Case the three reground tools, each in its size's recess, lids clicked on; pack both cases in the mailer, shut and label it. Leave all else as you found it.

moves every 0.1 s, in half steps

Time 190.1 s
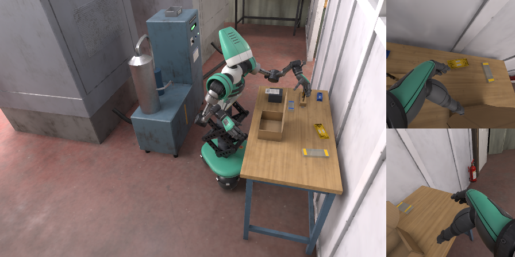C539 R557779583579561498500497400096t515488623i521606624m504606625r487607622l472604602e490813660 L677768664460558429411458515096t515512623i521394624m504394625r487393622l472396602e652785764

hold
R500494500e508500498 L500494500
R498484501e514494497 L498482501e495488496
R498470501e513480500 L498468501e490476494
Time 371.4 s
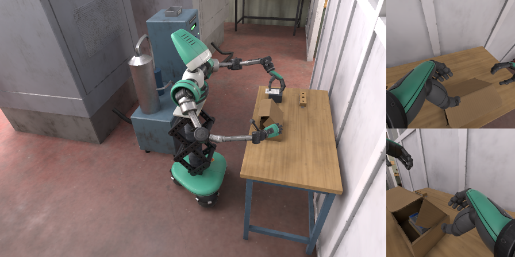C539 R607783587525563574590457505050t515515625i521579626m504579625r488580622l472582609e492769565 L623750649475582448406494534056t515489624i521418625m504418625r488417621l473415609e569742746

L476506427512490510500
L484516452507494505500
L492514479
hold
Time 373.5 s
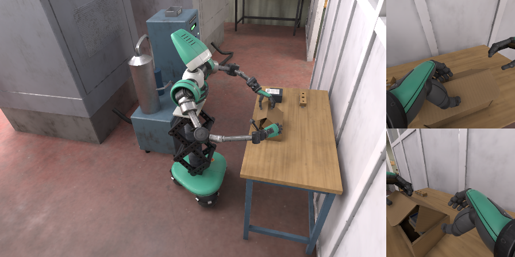C539 R607783587525563574590457505050t515515625i521579626m504579625r488580622l472582609e492769565 L608780639497584446406516529057t515490624i521418625m504418625r488417621l473415609e561757754

L509548495491500473500
L515550495495500482500t499498500
L516548496496500488500
L506542499494500480500r499501500
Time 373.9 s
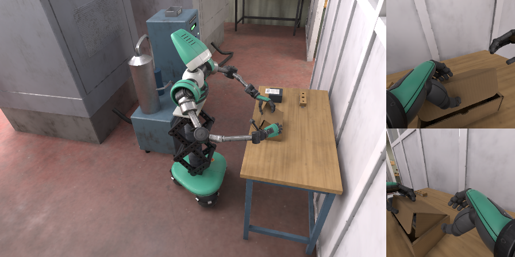C539 R607783587525563574590457505050t515515625i521579626m504579625r488580622l472582609e492769565 L610788638510580441410532528058t516491624i521418625m504418625r488416622l473415609e558763755

L492534502492498475500t498496501
L485522501496498488500
R500500500 L485512497503498510500t498495500
L492500493508500525500t500497500i500501500r500501499l500502500
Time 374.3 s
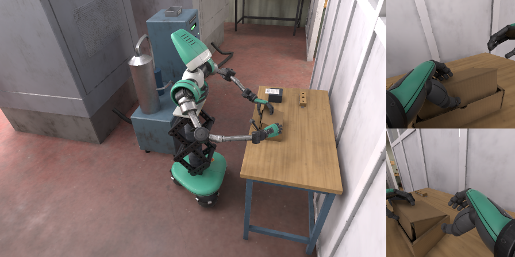C539 R607783587525563574590457505050t515515625i521579626m504579625r488580622l472582609e492769565 L608794638518577439413542527058t514490625i521418625m504417625r487414622l473415609e554768756

L491498491510500533500t502492499i500504500m500503499r501501500l500506500
L491496491511500535500r501501500e531464482
L490494489510500537500i500504500m500504500l500501500
L492496493512500537500t500496500i500504500m500505500r500501500l500501500
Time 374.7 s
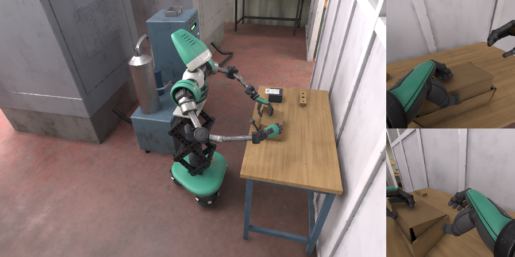C539 R607783587525563574590457505050t515515625i521579626m504579625r488580622l472582609e492769565 L605793637497584445406516529048t515483624i521422625m504419625r488411622l473419609e560762753

L493500495512500537500t500505500i500496500m500498500r500507500l500495500
L496510497511500535500m500497500r500510500l500496500
L499520498509500531500r500511500l500497500
L500524500507500523500r499509500
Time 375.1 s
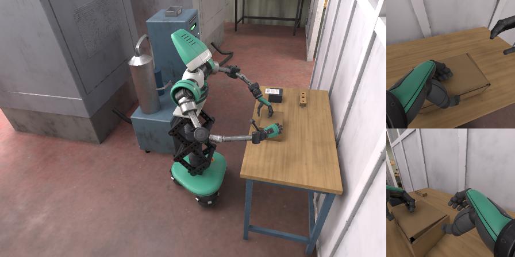C539 R607783587525563574590457505050t515515625i521579626m504579625r488580622l472582609e492769565 L604795636477585452405490530054t515487624i521418625m504418625r488417621l473415609e563759748

L500522500505500513500
L500514500
Lr499500500
hold
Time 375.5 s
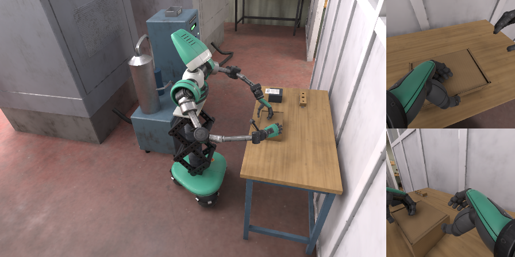C539 R607783587525563574590457505050t515515625i521579626m504579625r488580622l472582609e492769565 L603798636472584454406485530055t515488624i521418625m504418625r488421621l473415609e564759746

Lr499498500
L500500500r499498500
L500480500r499497501
L501458502r499496501
L501444502r500497500e509476504
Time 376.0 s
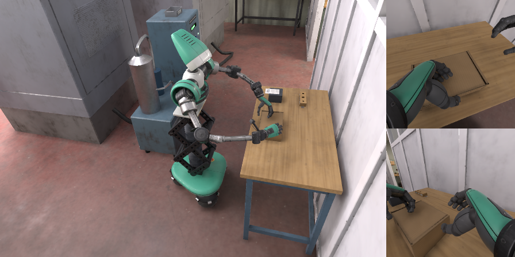C539 R607783587525563574590457505050t515515625i521579626m504579625r488580622l472582609e492769565 L603794636472584454406484529055t515488624i521418625m504418625r487418622l473415609e564758746

L498448501r501499500e510476502
L498468501e505486502
L500488500
hold
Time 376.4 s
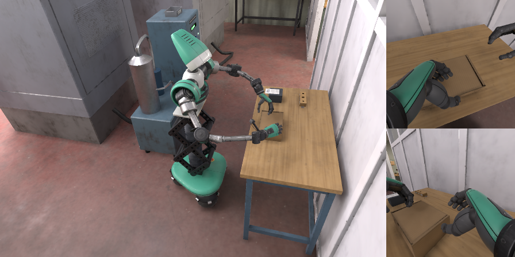C539 R607783587525563574590457505050t515515625i521579626m504579625r488580622l472582609e492769565 L603787636472584454406484529055t515488624i521418625m504418625r488417622l473415609e566755747

hold
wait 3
L497498499498502501500
L495498498494506501500e495512503
L492496497489510501500
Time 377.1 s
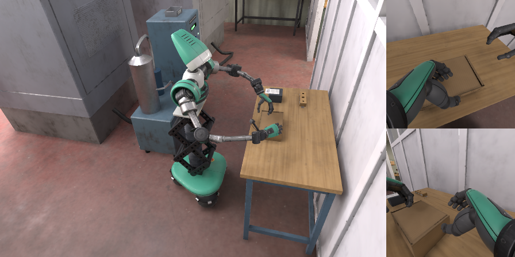C539 R607783587525563574590457505050t515515625i521579626m504579625r488580622l472582609e492769565 L603787636471583453406484530055t515488624i521418625m504418625r488417622l473415609e565756747

L490494498487512500500e486528507
L491488500484514499500e479538508
L491488505480516497500e474544511
L496486509475516495500e468546516
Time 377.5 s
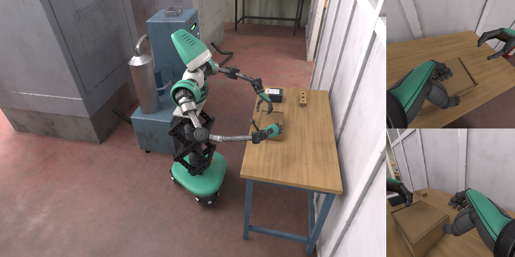C539 R607783587525563574590457505050t515515625i521579626m504579625r488580622l472582609e492769565 L601784636466577447410490542055t515488624i521418625m504418625r488417622l473415609e561763749

L503484519474514493500e461550520
L512484532471512488500e455552521
L519486546469508484500e447554527
L527488562469502480500e441552530
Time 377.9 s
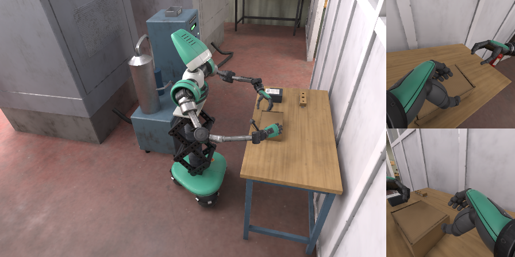C539 R607783587525563574590457505050t515515625i521579626m504579625r488580622l472582609e492769565 L603781642467568435414507550055t515488624i521418625m504418625r488417622l473415609e552773753

L537492578474496475500e436548533
L544498594477490469500e430542534
L546504611481484467500e422538537
L547510627487478466500e421530538
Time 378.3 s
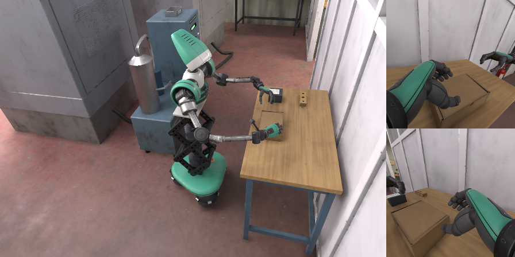C539 R607783587525563574590457505050t515515625i521579626m504579625r488580622l472582609e492769565 L611779657482562423415530543055t515488624i521418625m504418625r488417622l473415609e537782761

L546516638495472464500e418524537
L540516648502470463500e418516537
L531516653508468462500
L524514654514468466500
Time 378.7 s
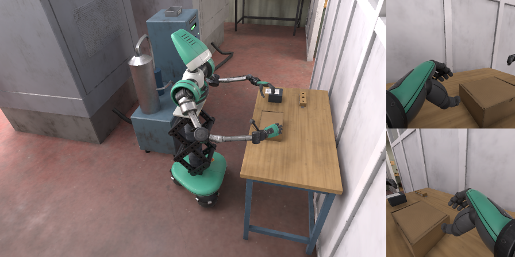C539 R607783587525563574590457505050t515515625i521579626m504579625r488580622l472582609e492769565 L622783691519560423420556524055t515488624i521418625m504418625r488417622l473415609e520786769

L518512650519468468500e431492533
L510508643523470470500e438488532
L503502633525472474500e443484529
L500498619525476478500e452484525
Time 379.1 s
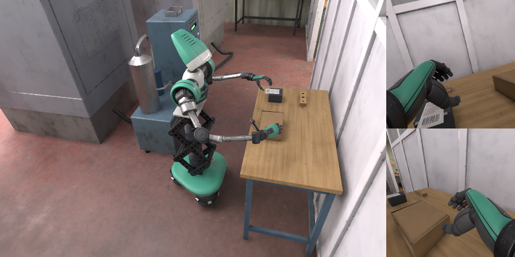C539 R607783587525563574590457505050t515515625i521579626m504579625r488580622l472582609e492769565 L625785722548564440430569517055t515488624i521418625m504418625r488417622l473415609e506784775

L497496600522480482500e459482521
L494496581518484486500e466486517
L495494561515486490500e475488513
L496496540511490495500e485490510
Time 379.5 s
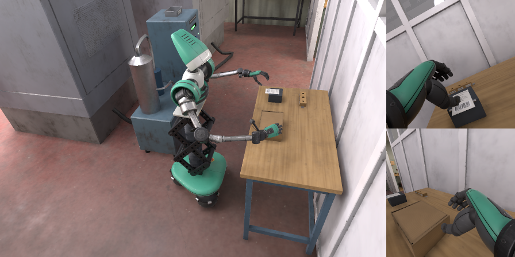C539 R607783587525563574590457505050t515515625i521579626m504579625r488580622l472582609e492769565 L625784740561565454435574518055t515488624i521418625m504418625r488417622l473415609e499781779

L499496521507496496500e494494505
hold
hold
hold
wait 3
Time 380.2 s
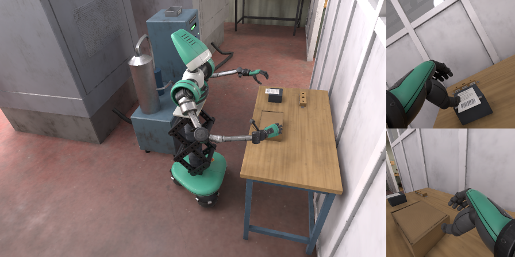C539 R607783587525563574590457505050t515515625i521579626m504579625r488580622l472582609e492769565 L625783744564566459436574520055t515488624i521418625m504418625r488417622l473415609e498780779

L499500498
hold
hold
hold
L499530503t500495500i500505500m500504500r500505500l500504500
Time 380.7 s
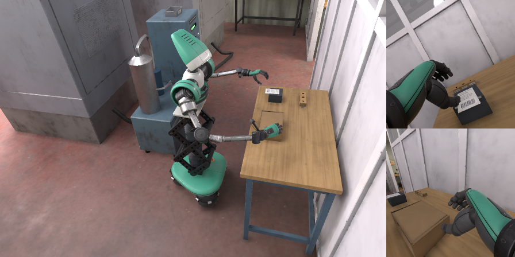C539 R607783587525563574590457505050t515515625i521579626m504579625r488580622l472582609e492769565 L625783744564566459436574520055t515488624i521418625m504418625r488417622l473415609e498780779

L501560502t500489500i500510500m500510500r500510500l500510500
L500572500t500496500i500502500m500501500r500505500l500506500
L499564498t501486498i500506499m500503499r500505500l500505500
L500540500t500499500i500503500m500503500r500504500l500502500
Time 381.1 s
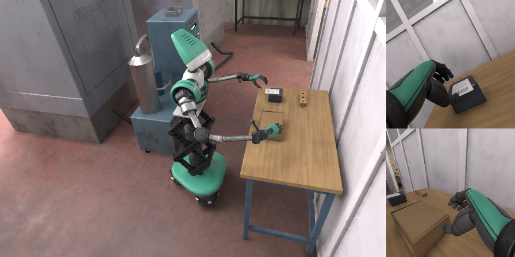C539 R607783587525563574590457505050t515515625i521579626m504579625r488580622l472582609e492769565 L625796744564565459436574519042t515480624i521424625m504422625r488425622l473423609e497788770

Lt500498500m500504500l500504500
Lt499501501i500503501m500504501
Li500501500m500500501
Lt501485497i500508498m500504499
